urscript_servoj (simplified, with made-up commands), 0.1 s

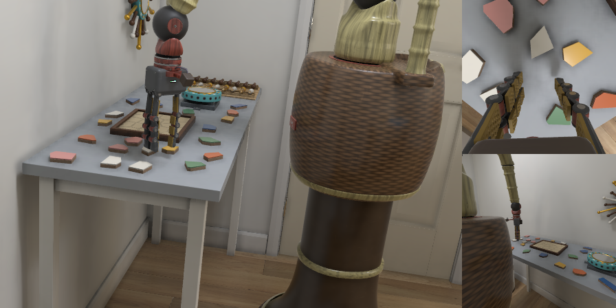R joints -14 33 33 92 1 21 68, 558 134 52, 1 0 -100, -81 -58 -1, 49. Torso joints 308. Base. Camera 601 1467 457, -15 -94 -30, -99 13 10
servoj([-0.2456, 0.5743, 0.5787, 1.6030, 0.0100, 0.3738, 1.1826])
rq_move(161)
set_torso([0.308])
set_base([0.000, 0.000, 0.0000])

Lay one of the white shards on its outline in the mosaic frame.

servoj([-0.2410, 0.5744, 0.5771, 1.5996, 0.0098, 0.3802, 1.0438])
rq_move(145)
set_base([0.000, 0.000, 0.0002])
